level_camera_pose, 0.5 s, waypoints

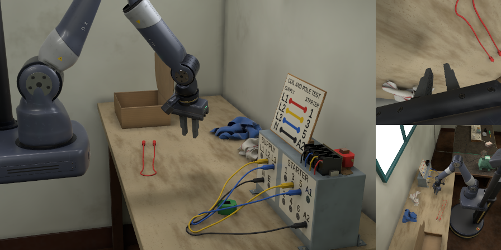R 11 508 1451, 7 94 32, -90 -8 43, 25. Base. Camera 643, 0 32 95, 100 -1 0
R503627613507594532410492543025 B500500500

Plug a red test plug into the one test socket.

R479636655490595531401489502025
